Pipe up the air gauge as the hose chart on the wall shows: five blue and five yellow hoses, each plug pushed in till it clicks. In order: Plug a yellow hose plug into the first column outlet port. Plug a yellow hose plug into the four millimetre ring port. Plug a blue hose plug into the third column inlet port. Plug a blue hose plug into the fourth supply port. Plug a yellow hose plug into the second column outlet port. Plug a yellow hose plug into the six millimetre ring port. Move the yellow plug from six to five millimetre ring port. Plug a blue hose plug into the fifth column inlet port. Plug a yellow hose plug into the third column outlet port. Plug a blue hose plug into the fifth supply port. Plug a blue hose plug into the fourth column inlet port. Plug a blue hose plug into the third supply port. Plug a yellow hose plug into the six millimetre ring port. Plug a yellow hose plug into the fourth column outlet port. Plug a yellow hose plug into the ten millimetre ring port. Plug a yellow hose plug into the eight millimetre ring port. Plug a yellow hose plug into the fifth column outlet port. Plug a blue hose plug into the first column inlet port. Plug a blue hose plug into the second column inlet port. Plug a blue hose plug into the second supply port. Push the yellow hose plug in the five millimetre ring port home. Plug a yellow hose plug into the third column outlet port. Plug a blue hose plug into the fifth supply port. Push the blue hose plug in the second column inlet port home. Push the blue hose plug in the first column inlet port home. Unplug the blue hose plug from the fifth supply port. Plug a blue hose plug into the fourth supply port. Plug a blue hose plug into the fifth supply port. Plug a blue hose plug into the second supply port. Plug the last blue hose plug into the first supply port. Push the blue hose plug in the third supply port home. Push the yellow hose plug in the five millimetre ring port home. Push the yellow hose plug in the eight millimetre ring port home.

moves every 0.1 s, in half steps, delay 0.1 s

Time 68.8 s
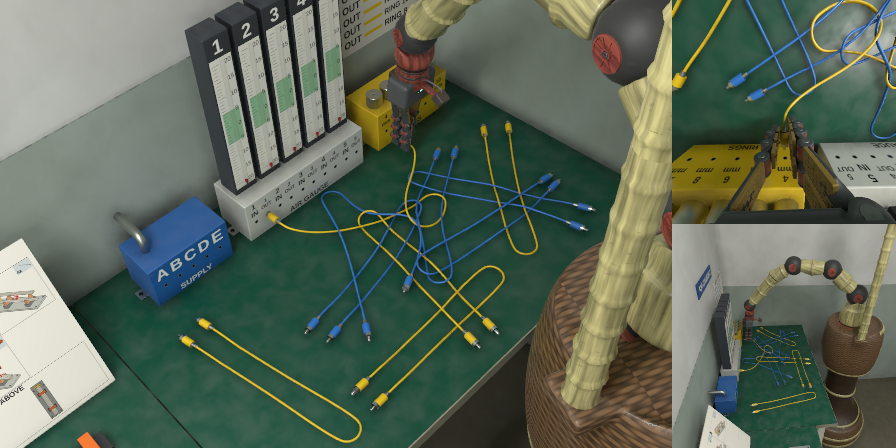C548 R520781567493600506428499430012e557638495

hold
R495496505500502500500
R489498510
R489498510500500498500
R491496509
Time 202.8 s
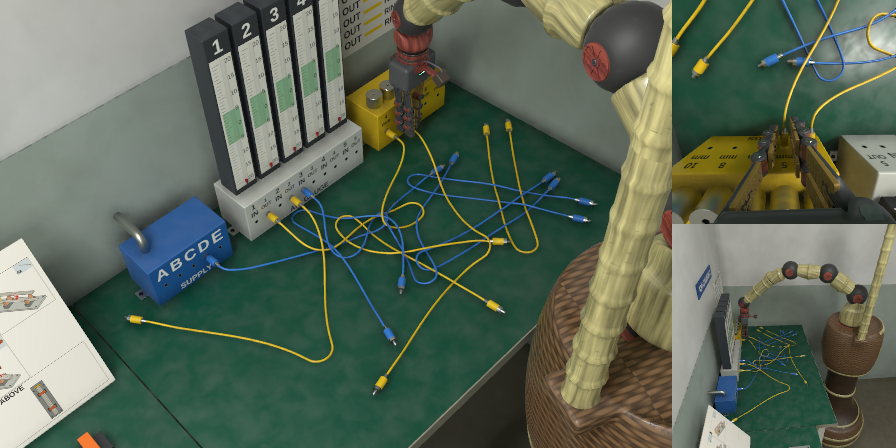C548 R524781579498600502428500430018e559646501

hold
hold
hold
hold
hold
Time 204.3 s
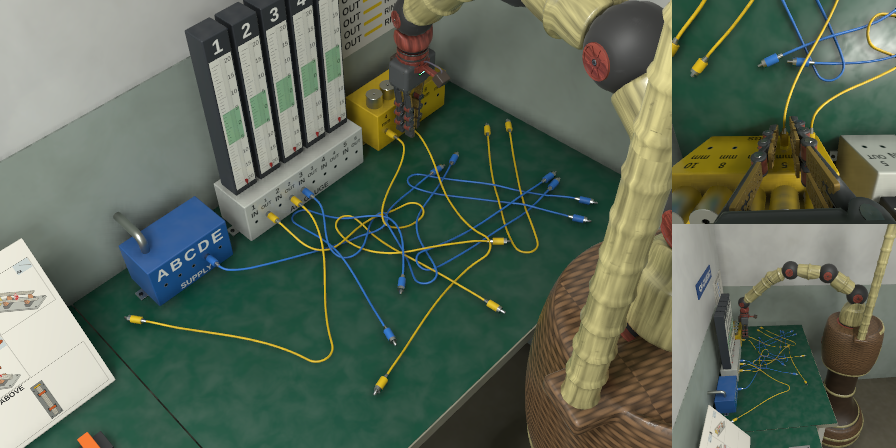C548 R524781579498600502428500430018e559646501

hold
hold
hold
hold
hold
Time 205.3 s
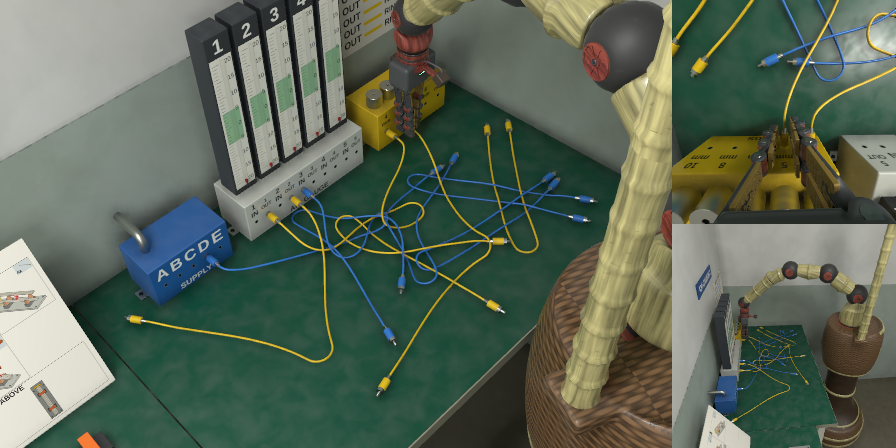C548 R524781579498600502428500430018e559646501

hold
hold
hold
hold
hold
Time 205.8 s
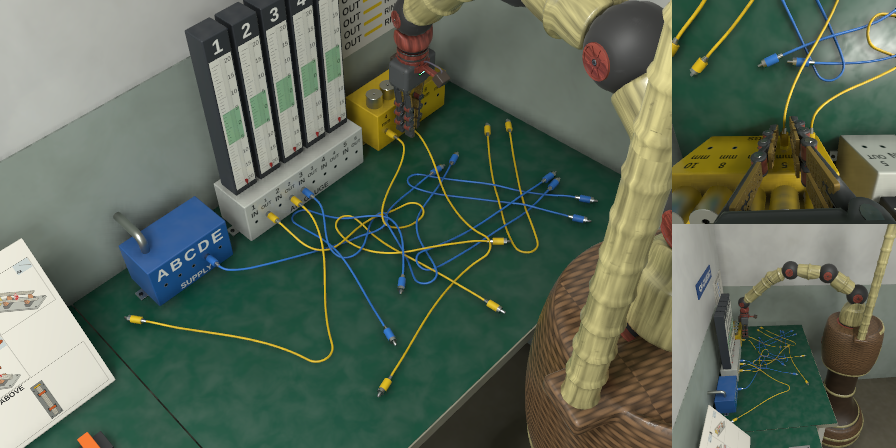C548 R524781579498600502428500430018e559646501

hold
hold
hold
hold
hold
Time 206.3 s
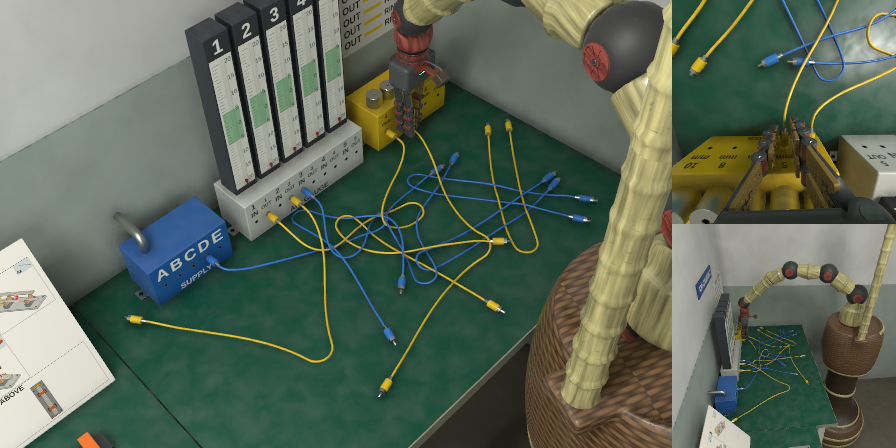C548 R524781579498600502428500430018e559646501

hold
hold
hold
hold
hold
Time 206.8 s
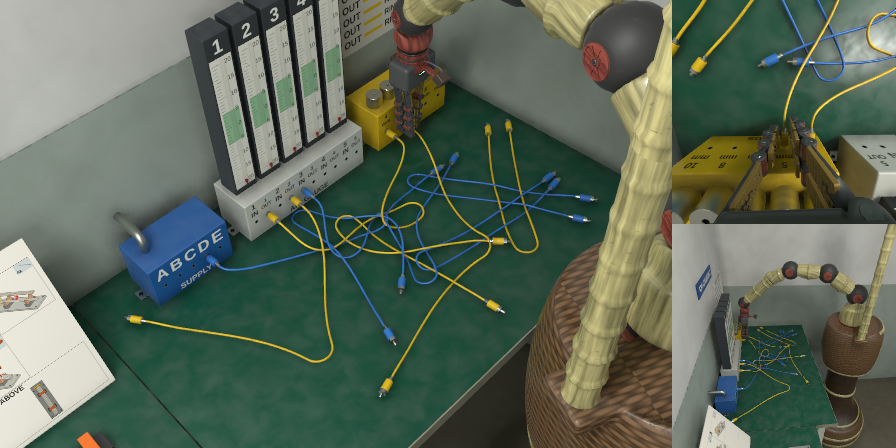C548 R524781579498600502428500430018e559646501

hold
hold
hold
hold
hold
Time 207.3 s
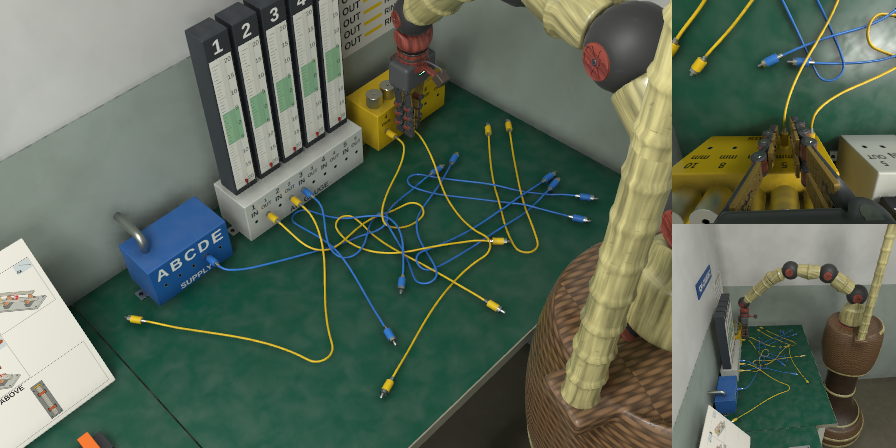C548 R524781579498600502428500430018e559646501

hold
hold
hold
R504474497
R505450493500502500514
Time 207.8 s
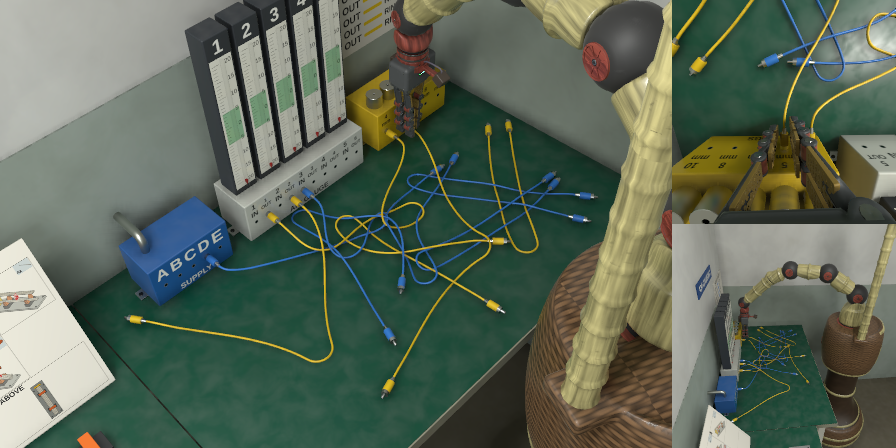C548 R524781578499600502428500430018e559646501

R509440489500506500500
R512450482500514500500
R513462480500532500500
R515472476500550500500
R518482471500562502500
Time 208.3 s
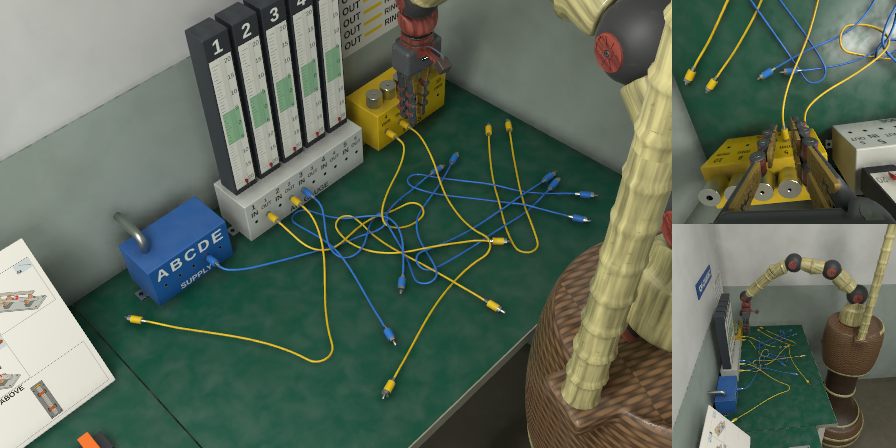C548 R526768575499600503417501444023e560635497

R522486469500568502500
R522488469500570502500
R520492467500570500500
R520494469500570500500
R520496467500572500500
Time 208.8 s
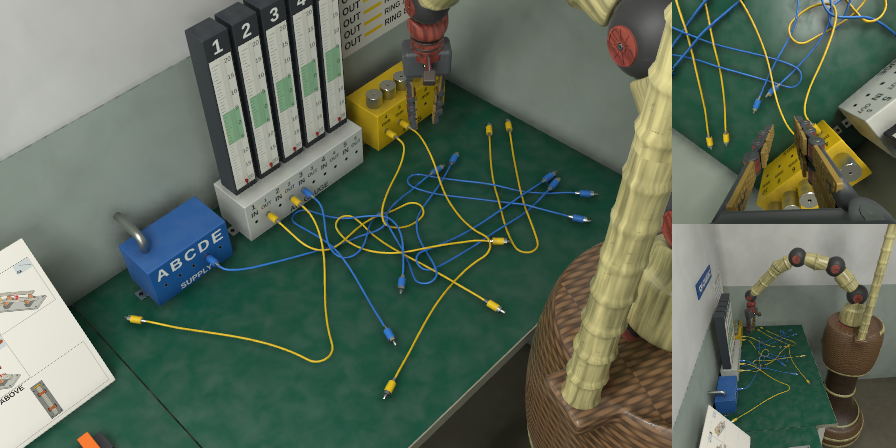C548 R531766567500600504400500505032e562626492

R522498467500572500500
R522500467500570500500
R522506467500564500500
R518510471502558500500
R517516475500544500500
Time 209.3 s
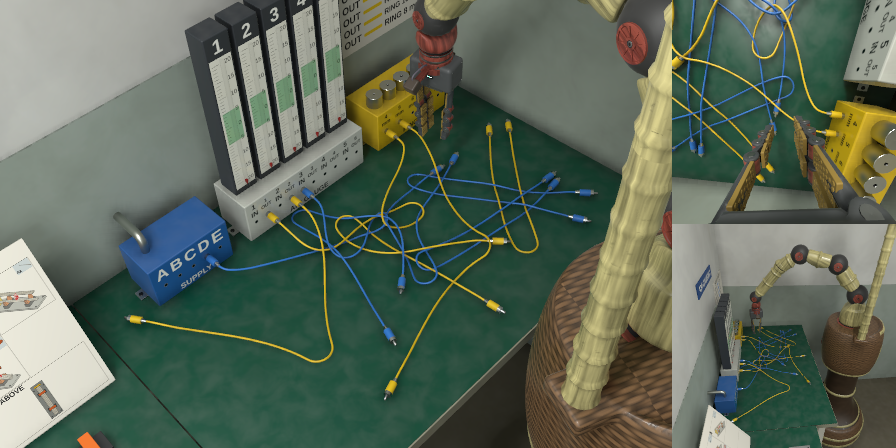C548 R536767558503600504423500564032e563622489

R513522480500530500500
R508530487500516500500
R505534493
R503522495
hold
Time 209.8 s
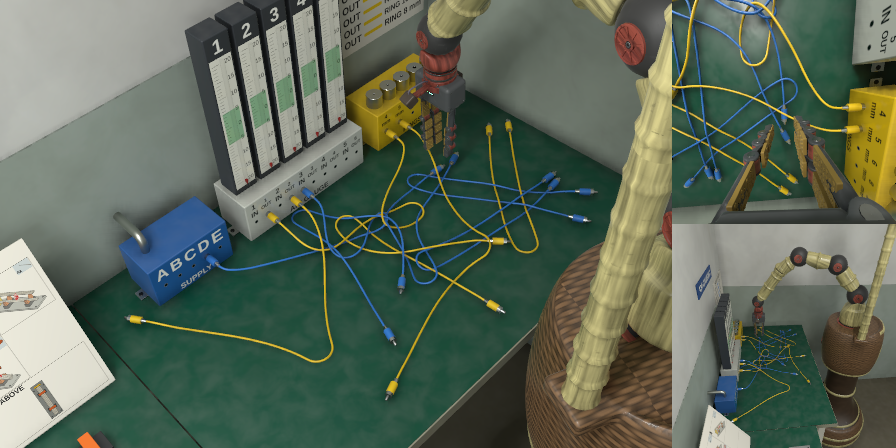C548 R538776554505600503437501578032e563625490

R502494500
hold
hold
hold
hold
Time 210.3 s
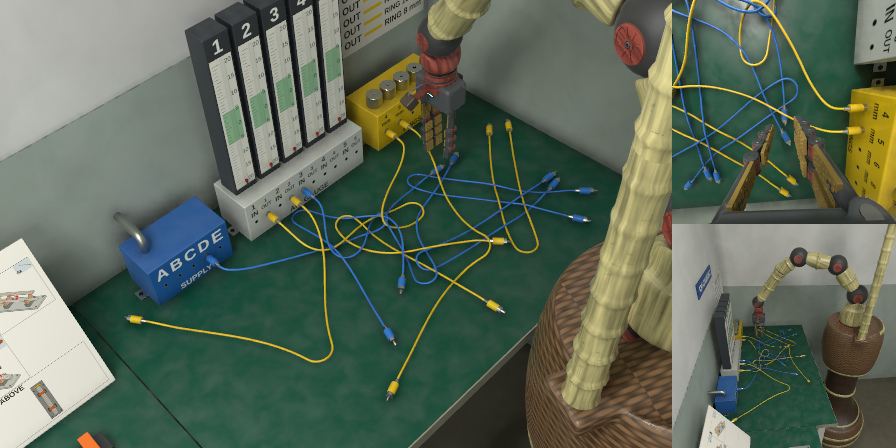C548 R538776554504600503437500577032e563626490

hold
hold
hold
hold
hold
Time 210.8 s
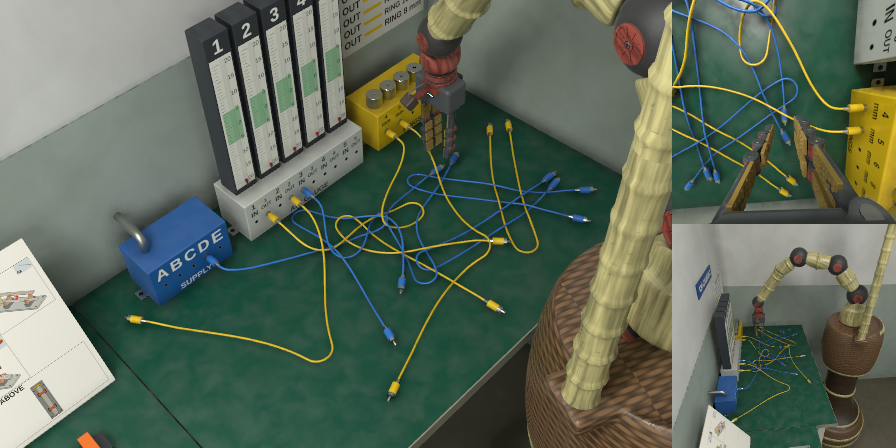C548 R538776554504600503437500577032e563626490

hold
hold
hold
hold
hold
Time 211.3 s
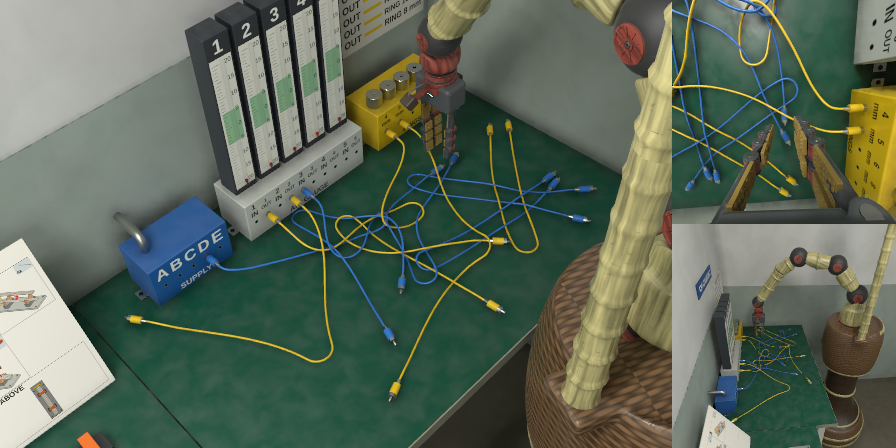C548 R538776554504600503437500577032e563626490

hold
hold
hold
hold
hold
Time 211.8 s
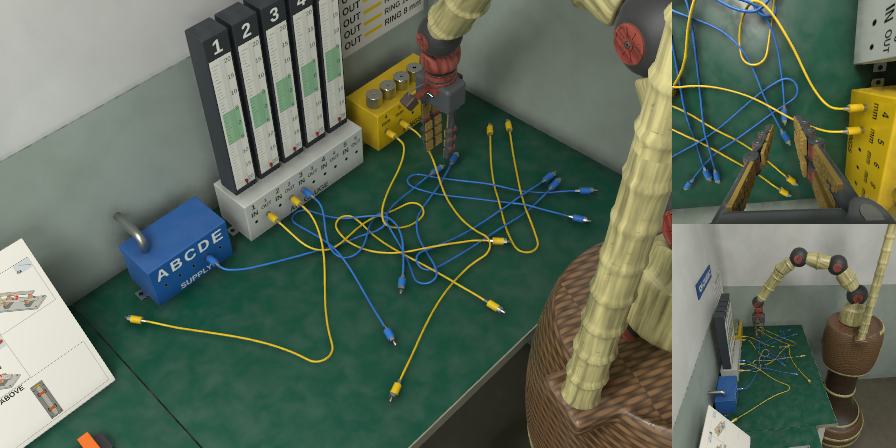C548 R538776554504600503437500577032e563626490

hold
hold
hold
hold
hold
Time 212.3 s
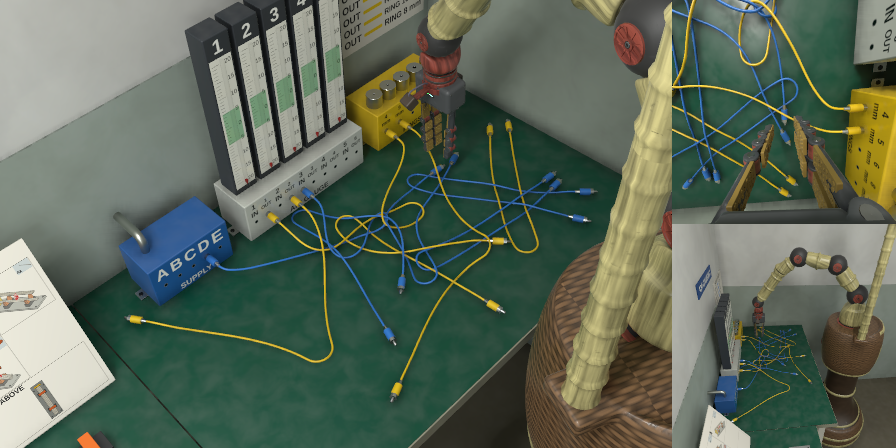C548 R538776554504600503437500577032e563626490

hold
hold
hold
hold
hold
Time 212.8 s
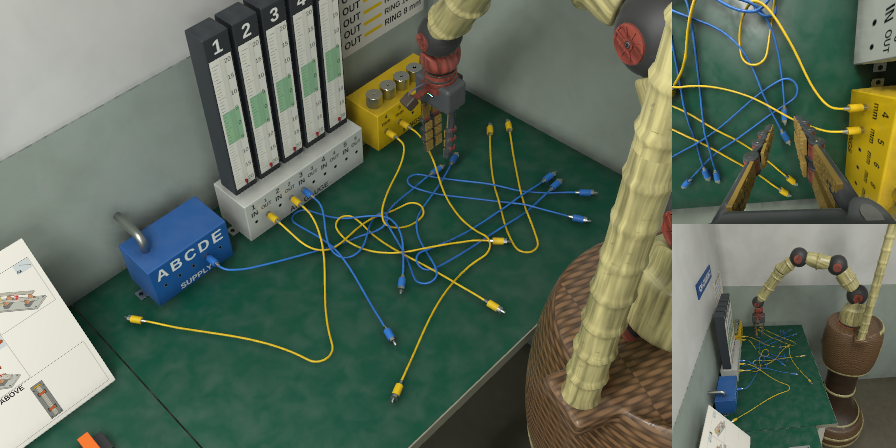C548 R538776554504600503437500577032e563626490

hold
hold
hold
hold
hold
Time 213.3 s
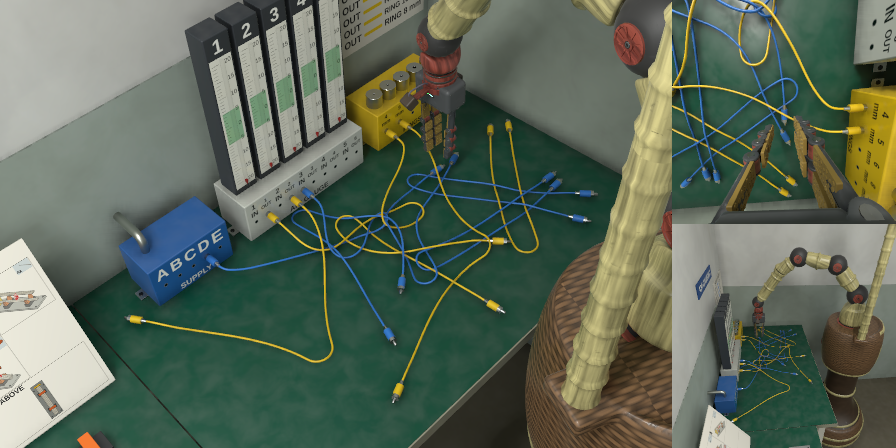C548 R538776554504600503437500577032e563626490

hold
hold
hold
hold
hold
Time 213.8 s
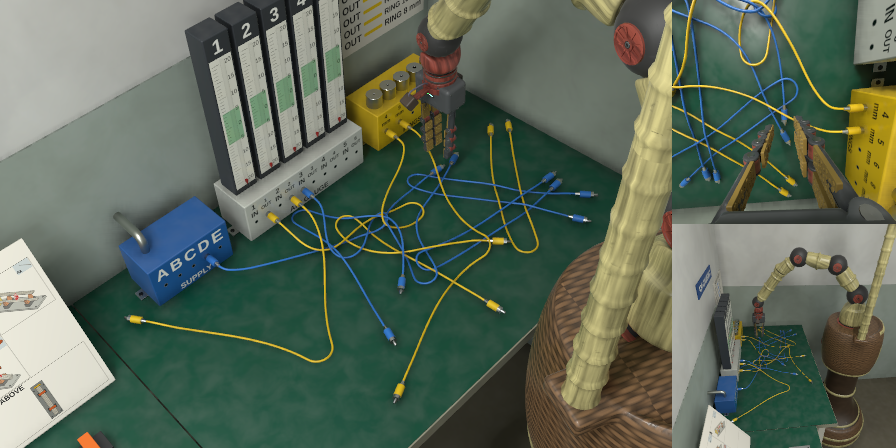C548 R538776554504600503437500577032e563626490

hold
hold
hold
hold
hold
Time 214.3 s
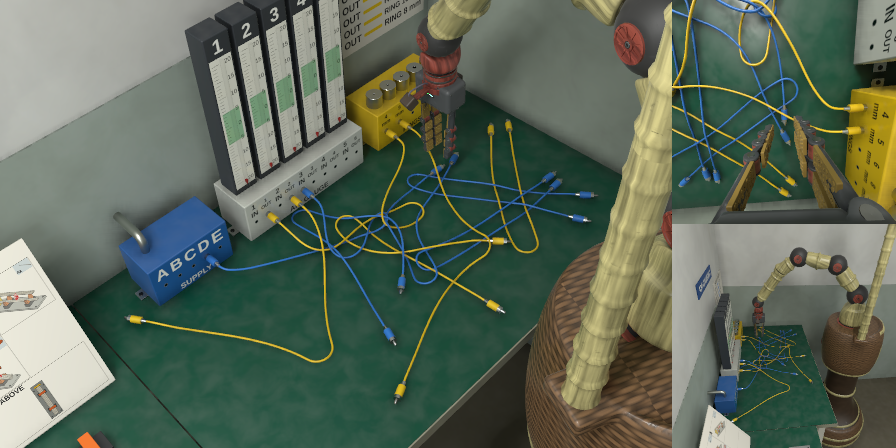C548 R538776554504600503437500577032e563626490

hold
hold
hold
hold
hold
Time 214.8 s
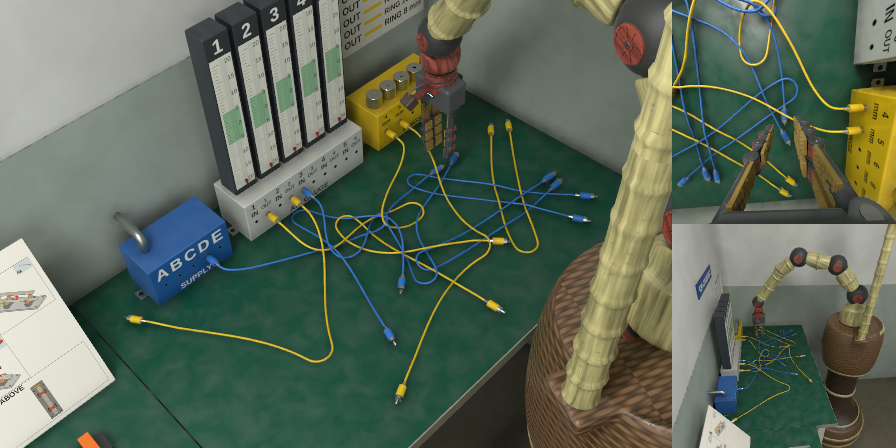C548 R538776554504600503437500577032e563626490

hold
hold
hold
hold
hold
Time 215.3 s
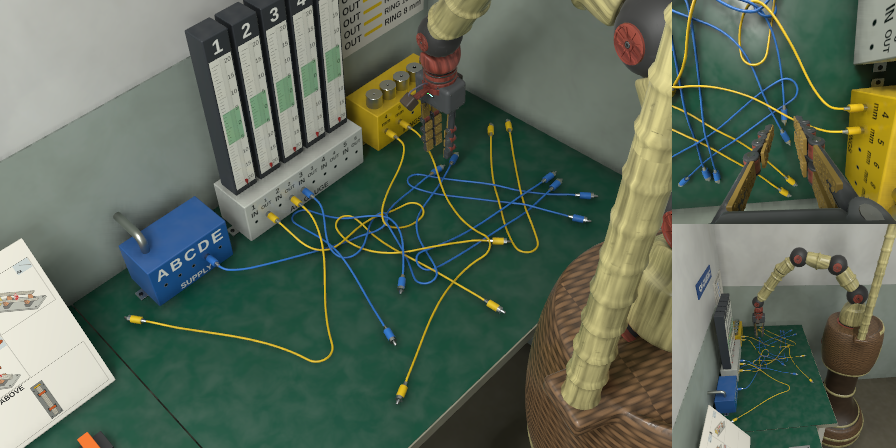C548 R538776554504600503437500577032e563626490

hold
hold
hold
hold
hold
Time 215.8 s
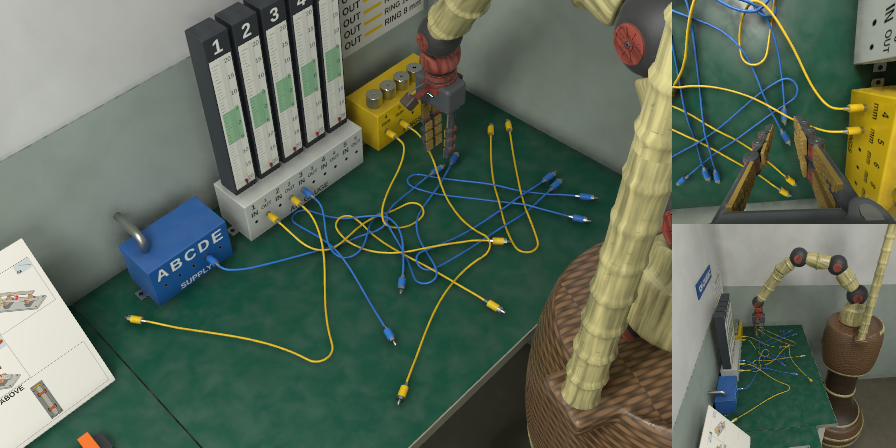C548 R538776554504600503437500577032e563626490

hold
hold
hold
hold
hold
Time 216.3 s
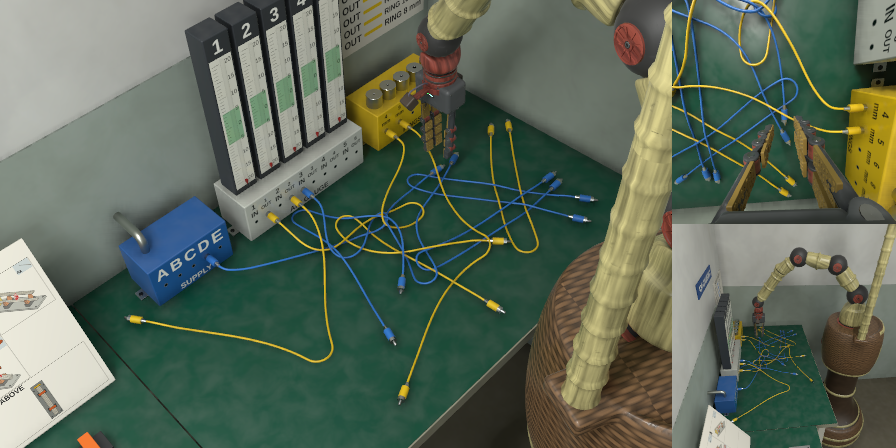C548 R538776554504600503437500577032e563626490

hold
hold
hold
hold
hold
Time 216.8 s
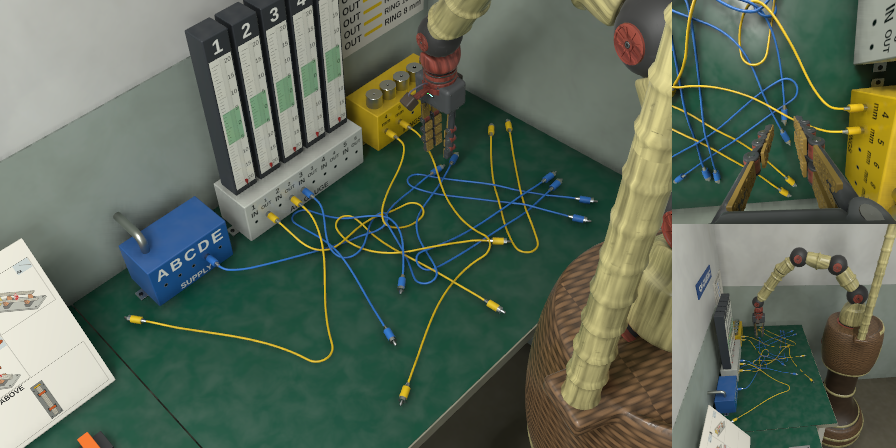C548 R538776554504600503437500577032e563626490

hold
hold
hold
hold
hold
